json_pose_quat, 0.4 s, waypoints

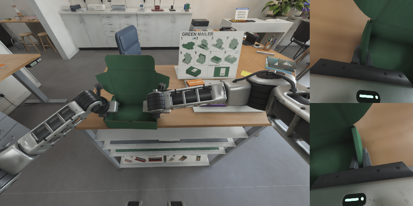R 479 -10 891, 54 -2 -84, -4 -100 0, 9. L 485 215 883, 53 -2 -85, -4 -100 0, 9. Base. Head 0 47. Camera 119 0 1328, 68 0 -73, 0 -100 0
{"right": {"position": [0.479, -0.010, 0.891], "rotation": [0.005, 0.959, -0.017, 0.282], "gripper": 0.009}, "left": {"position": [0.485, 0.215, 0.883], "rotation": [0.005, 0.961, -0.019, 0.274], "gripper": 0.009}, "base": [0.000, 0.000, 0.000], "head": [0.001, 0.819]}

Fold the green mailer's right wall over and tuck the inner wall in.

{"right": {"position": [0.479, -0.008, 0.875], "rotation": [0.006, 0.959, -0.018, 0.282], "gripper": 0.008}, "left": {"position": [0.486, 0.214, 0.882], "rotation": [0.008, 0.958, -0.025, 0.285], "gripper": 0.000}, "head": [0.000, 0.817]}
